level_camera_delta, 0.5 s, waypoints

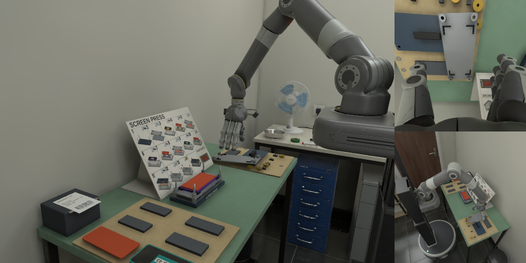R 188 369 1291, -1 100 -2, -49 -2 -87, 152, tips 0 -92 176, 30 91 178, 0 90 178, -30 91 178. Base. Camera 481, 0 24 97, 100 -2 0

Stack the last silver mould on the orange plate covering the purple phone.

R497533502495492493471t500518499i500477500m500479499r500478500
